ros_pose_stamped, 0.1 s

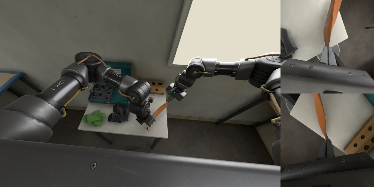R 503 -160 139, -6 22 -97, 65 75 13, 2. L 342 -19 138, 6 -23 -97, -65 -75 13, 2. Base. Head 5 55. Camera 122 6 741, 57 5 -82, 9 -100 0
right_pose: {position: {x: 0.5031, y: -0.1598, z: 0.1387}, orientation: {x: -0.339, y: -0.933, z: -0.095, w: 0.069}}
right_gripper: {position: 0.0021}
left_pose: {position: {x: 0.3422, y: -0.0191, z: 0.1376}, orientation: {x: 0.933, y: -0.341, z: 0.068, w: 0.096}}
left_gripper: {position: 0.0020}
base: {forward: 0.0000, left: 0.0000, turn_left: 0.000}
head: {pan: 0.086, tilt: 0.959}

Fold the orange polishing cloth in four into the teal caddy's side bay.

right_pose: {position: {x: 0.5104, y: -0.1595, z: 0.1369}, orientation: {x: -0.322, y: -0.939, z: -0.097, w: 0.068}}
right_gripper: {position: 0.0000}
left_pose: {position: {x: 0.3404, y: -0.0222, z: 0.1358}, orientation: {x: 0.940, y: -0.321, z: 0.068, w: 0.098}}
left_gripper: {position: 0.0000}
base: {forward: -0.0001, left: 0.0000, turn_left: 0.000}
head: {pan: 0.087, tilt: 0.959}
